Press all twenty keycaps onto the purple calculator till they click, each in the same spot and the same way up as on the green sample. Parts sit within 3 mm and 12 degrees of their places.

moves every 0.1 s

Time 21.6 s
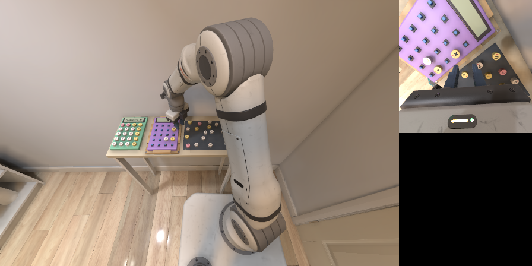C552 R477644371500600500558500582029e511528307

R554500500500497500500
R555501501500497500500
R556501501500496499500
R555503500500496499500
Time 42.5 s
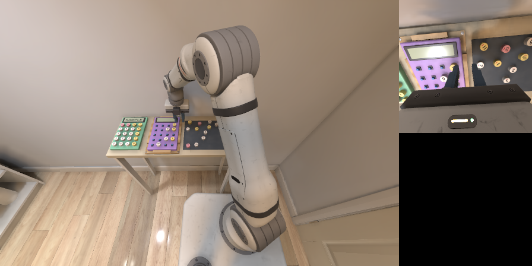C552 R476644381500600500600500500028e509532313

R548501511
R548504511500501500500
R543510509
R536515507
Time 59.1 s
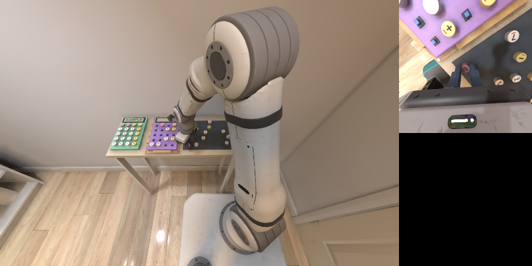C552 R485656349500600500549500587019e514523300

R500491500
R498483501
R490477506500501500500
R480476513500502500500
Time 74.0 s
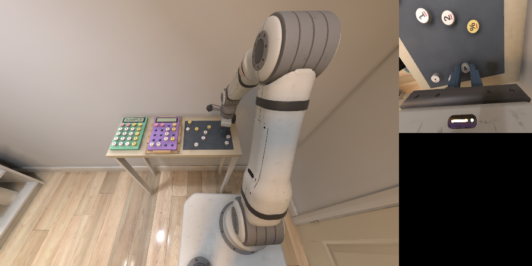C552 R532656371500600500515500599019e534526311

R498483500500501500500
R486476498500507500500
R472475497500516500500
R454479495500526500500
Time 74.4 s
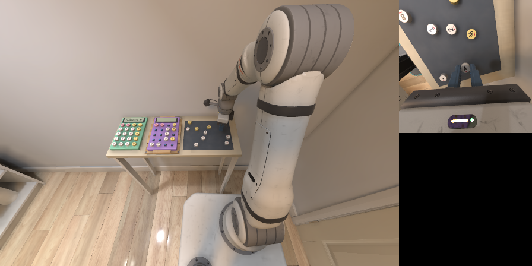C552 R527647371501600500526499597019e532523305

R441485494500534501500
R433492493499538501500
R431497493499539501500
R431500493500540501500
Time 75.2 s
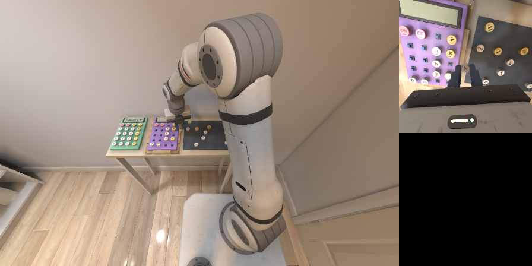C552 R475643366501600500596499527019e510526304

R432501494500540501500
R440503494499535501500
R450504495500529501500
R465505497500521501500
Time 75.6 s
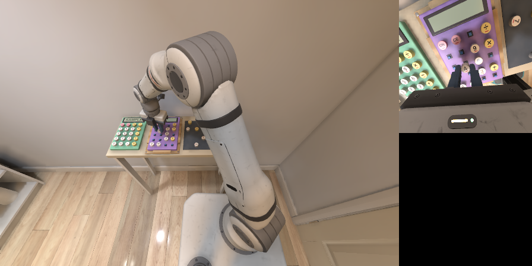C552 R447644363501600500595499470019e497532306

R479506498500513501500
R490505500500506501500
hold
hold
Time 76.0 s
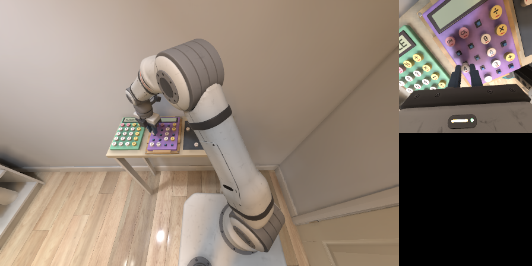C552 R441646363500600500591500459019e494535307

hold
R501503500
R501507499
R500509499
R500509500
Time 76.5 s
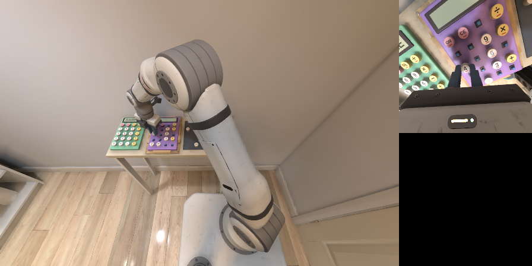C552 R441648363500600500591500459019e493535308

R500509500
R500510500
hold
hold
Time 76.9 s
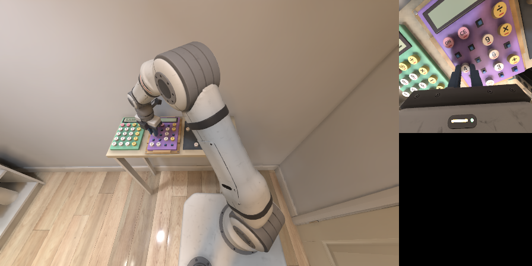C552 R441650363500600500591500459019e492536309

R501505500500500500510
R501502500500500500509
hold
hold
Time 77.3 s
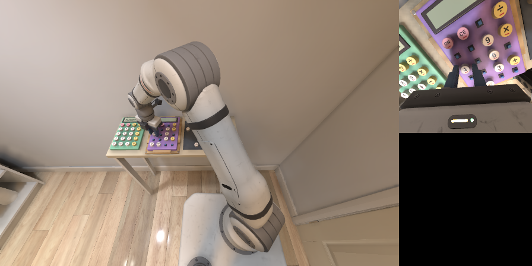C552 R441650363500600500591500459028e493536309

hold
R499499500
hold
hold
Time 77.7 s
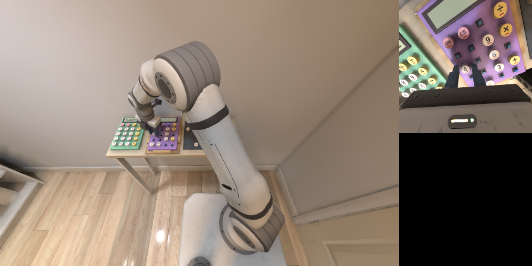C552 R441650363500600500591500459028e493536309

hold
R501492500
R503484500
R512484500
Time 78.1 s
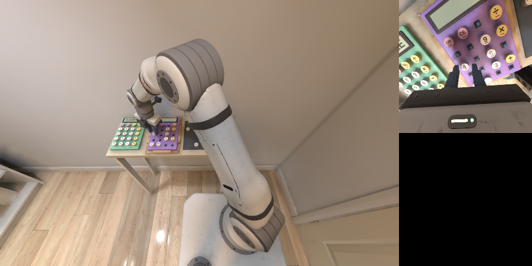C552 R442646363500600500591500459028e494535308

R525490500
R542495500
R554498500
R560499500
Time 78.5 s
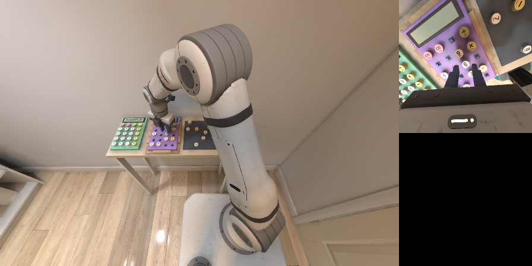C552 R460644363500600500591500459028e503529305

R562500500
R563500500
R563500500
R563500500
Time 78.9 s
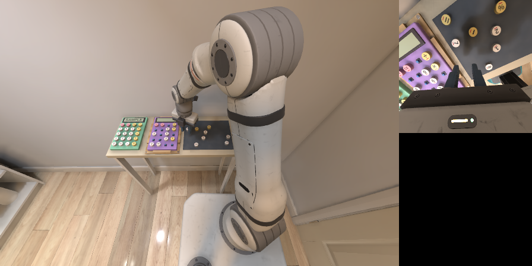C552 R486644362499600500591501459028e516524301

R563500500500499499500
R564499500
R564499500
R564501500
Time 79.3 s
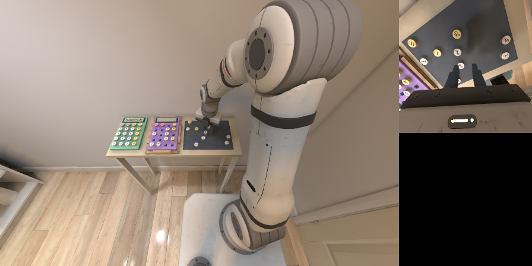C552 R513644362499600500591501460028e527520298

R562504501
R555510500
R546515500
R532516501
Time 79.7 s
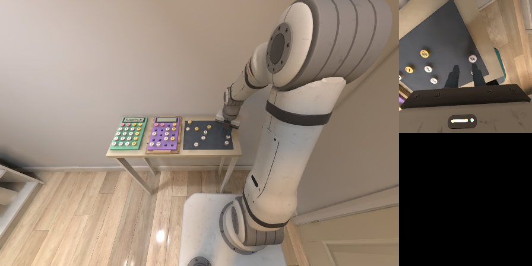C552 R532648361499600500591501460028e535520299

R520513501
R509507500
R504503500
hold
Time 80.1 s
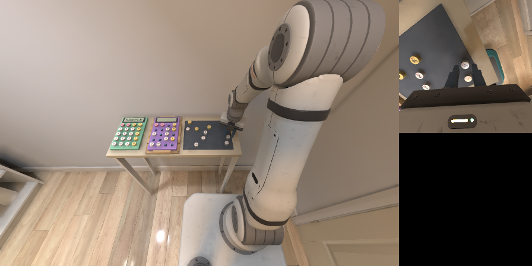C552 R538651362500600500591500460028e537521302

hold
R499506500
R499511500
R499511501
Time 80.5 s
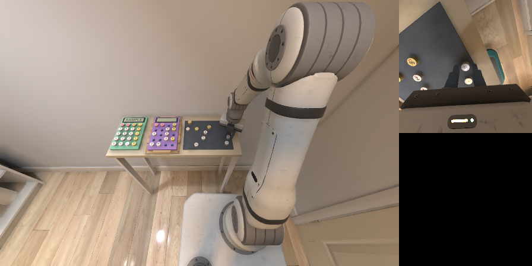C552 R538654362500600500591500460028e537522304

R500507501
hold
hold
hold
R500500500500500500481
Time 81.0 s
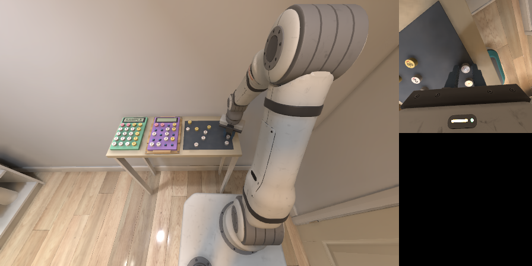C552 R538656362500600500591500460028e537523305

hold
hold
hold
hold
hold
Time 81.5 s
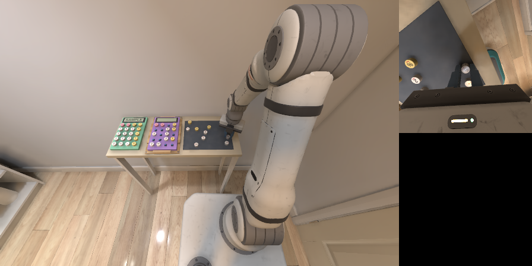C552 R538656362500600500591500460019e537523305

R500491499
R498483499500498500500
R487476499500490500500
R472476500500478499500
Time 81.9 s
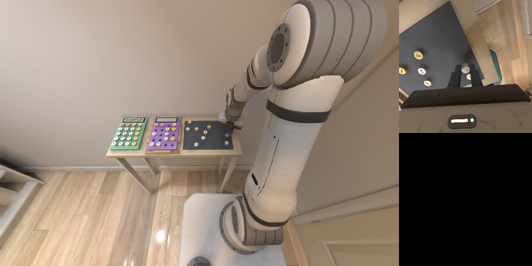C552 R534649362500600500595500469019e536521300

R455479501500464499500
R443484501500454500500
R436492500500448501500
R433497500500446501500
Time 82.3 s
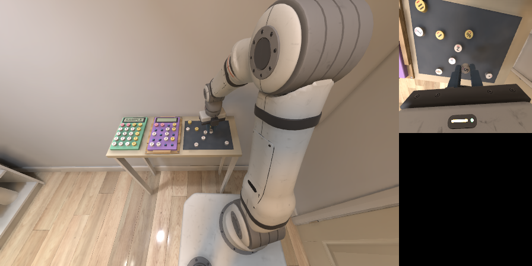C552 R510643362501600500594499535019e529520297

R432500500500446500500
R432501500499446500500
R432501500499445500500
R433501500500445501500
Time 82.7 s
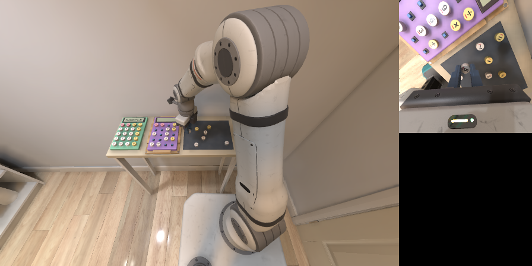C552 R482643362501600500541500591019e517523300

R433501500500445501500
R434501500500446501500
R441502500500452500500
R451504500500461500500
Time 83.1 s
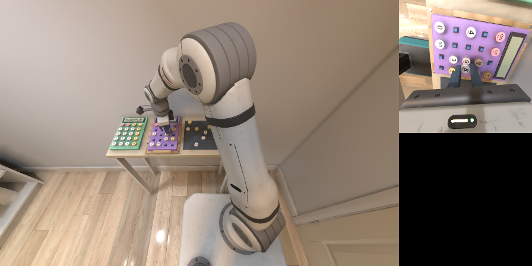C552 R457644363501600500470500595019e504528304

R466505500500472501500
R479506500500483501500
R491504500500492501500
hold
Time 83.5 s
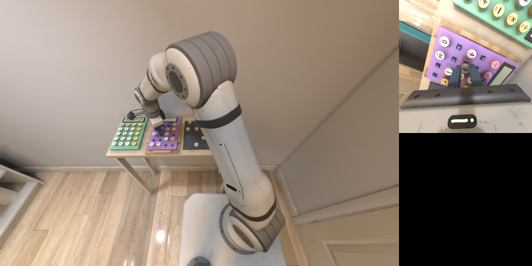C552 R449645363500600500449500586019e499532306

hold
R500500500
hold
R500501500500497500500
R501503500500495500500
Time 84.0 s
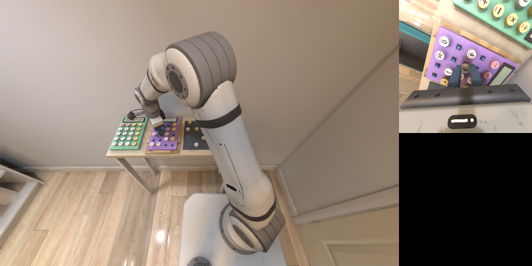C552 R449646363500600500448500585019e498532306

R501505500
R500506500
R500507500
R500508500
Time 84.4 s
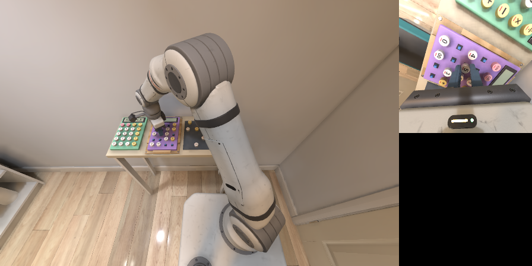C552 R449648363500600500446500584019e498533307

R500509500
R500509500
R500508500
hold
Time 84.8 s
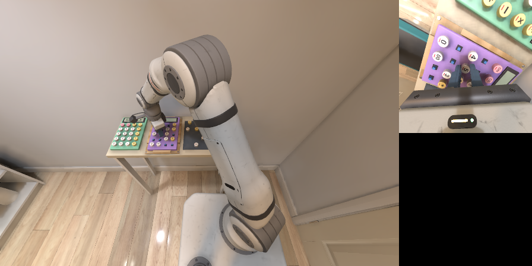C552 R449650363500600500446500584019e497534308

hold
R500505500500499499510
R500502500500499500509
R500502500500500500500
hold
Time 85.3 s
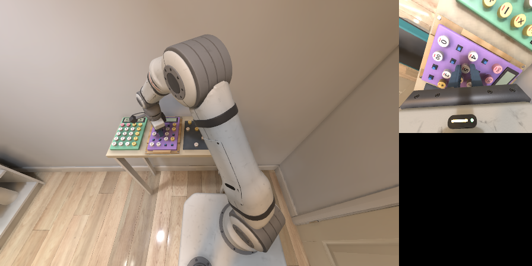C552 R449650363500600500445500584019e497534308

hold
hold
hold
hold
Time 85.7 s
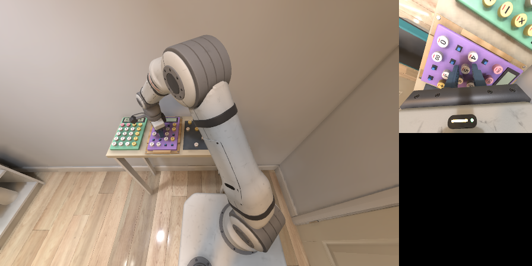C552 R449650363500600500445500584028e497534308

hold
R500491500
R502483501
R512483503
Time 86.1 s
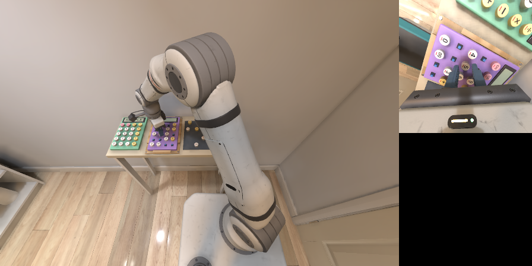C552 R450646363500600500445500584028e498532307

R523489506500499500500
R538496510500498500500
R549498513500498500500
R555500515500498500500
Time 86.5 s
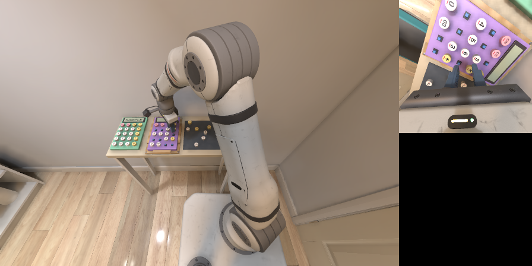C552 R467644368500600500443500582028e506529306

R557500515500497499500
R557500515500497499500
R557499515500497500500
R558501515500498500500
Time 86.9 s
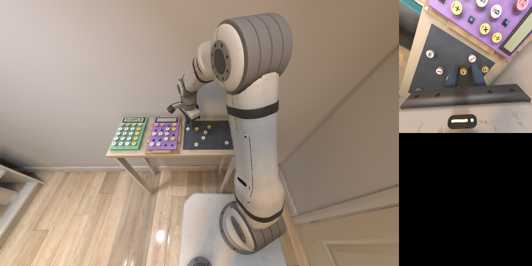C552 R490644373499600500440500580028e517526307

R557504515501498499500
R550510513501498499500
R541515511500498499500
R529516508
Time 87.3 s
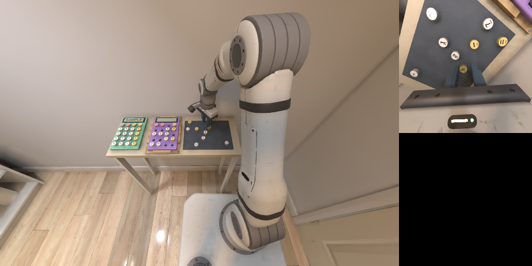C552 R510649378500600500438500578028e525527311

R518513505500499499500
R508507502
hold
hold
hold
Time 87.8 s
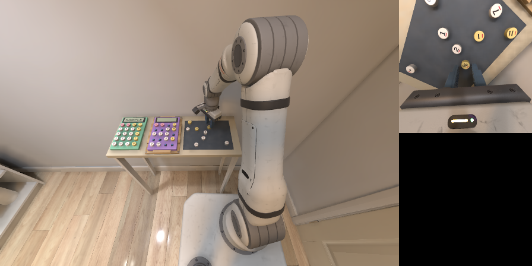C552 R513651379500600500437500578028e526528314

R500506500
R500512500
R500512500
R500507500
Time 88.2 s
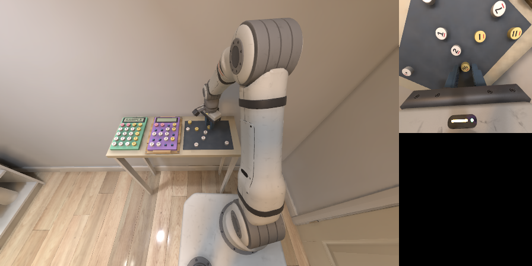C552 R513655379500600500437500578028e526529316

hold
hold
R500500500500500500481
hold
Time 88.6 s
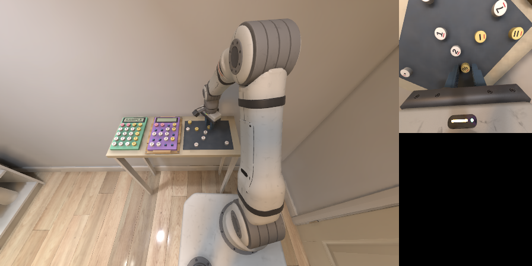C552 R513656379500600500437500578025e526530316

hold
hold
hold
hold
R500492500
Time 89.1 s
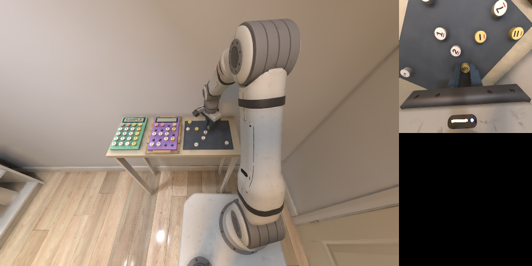C552 R513656379500600500437500578018e526530316

R499483500500501500500
R493476499500509500500
R486475499500520500500
R478479499500533501500
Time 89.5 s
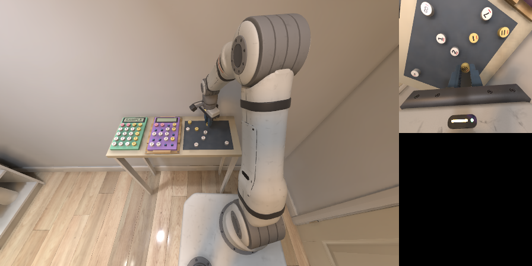C552 R511649379501600500444500583018e525527311

R473484499500542501500
R470491500500547501500
R468497500500550500500
R468500500499550501500
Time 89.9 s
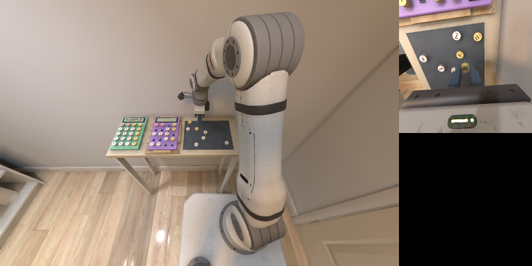C552 R498643379501600501512499599018e521527310

R468500499499550501500
R468500499500550501500
R468500499500550501500
R468500499500550501500
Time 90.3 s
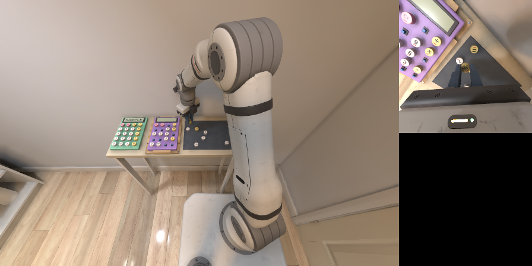C552 R485643379500600500575500566018e515529311

R468500499500551501500
R468500499500551500500
R468500500500550501500
R468500500500550501500
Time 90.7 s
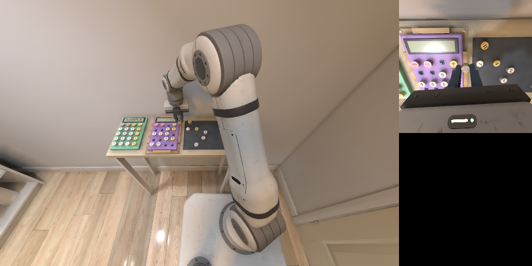C552 R473643379501600500600499508018e509531312

R469500499500549501500
R472501499500544501500
R477503500500536501500
R484505500500525501500
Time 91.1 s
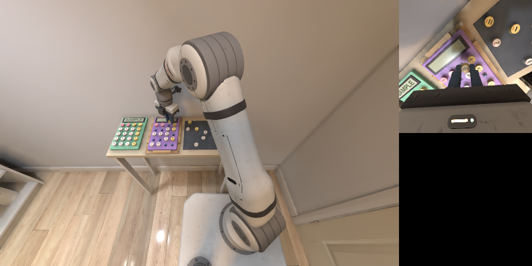C552 R460644379500600500580500440018e503534314

R490506499500516500500
R496503499500508500500
R499501500
hold
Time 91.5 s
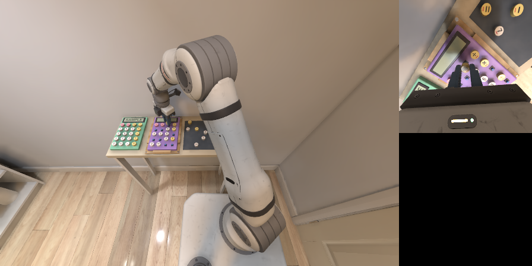C552 R457645379500600500571500429018e501536314

hold
R501504500
R501508500
R501510500
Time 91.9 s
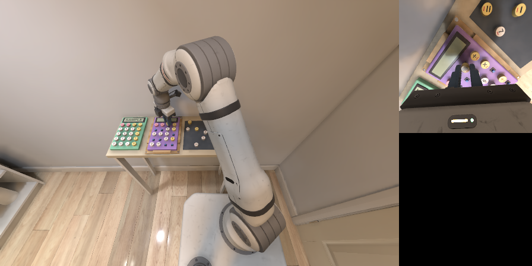C552 R457647379500600500571500429018e501536315

R501509500
R500509500
R500510500
R500508500
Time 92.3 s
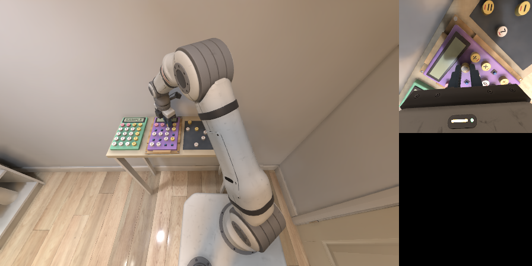C552 R457650379500600500571500429018e500537317

hold
hold
R501504500500500500510
R501502500
R501501500
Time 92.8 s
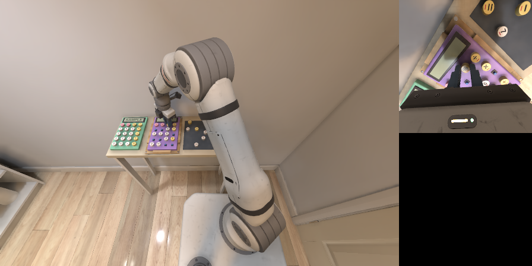C552 R457650379500600501571500429024e500537316

hold
hold
hold
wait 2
R500491500
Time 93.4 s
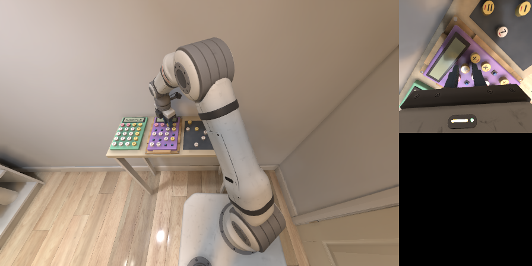C552 R458650379500600501571500429028e500537316

R501484499500501500500
R510484498500506500500
R522491497499511500500
R536497497499518500500
